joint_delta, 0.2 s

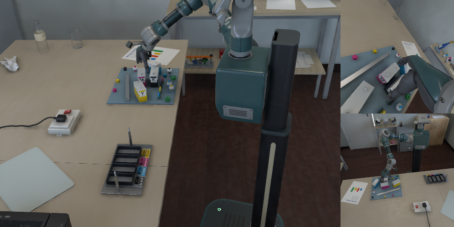R joints -48 134 21 99 72 -53 102, 581 -372 878, 0 0 -100, 67 -74 0, 96, tips 15 -12 123, 23 106 124, 6 106 125, -10 40 66, -21 39 59. Torso joints 604. Base. Camera -113 1198 1768, 28 -77 -57, -95 -31 -5

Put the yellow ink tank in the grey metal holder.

R500499500499500501499500t500500500i499500500m499500500r500500500l500500500 B506545480
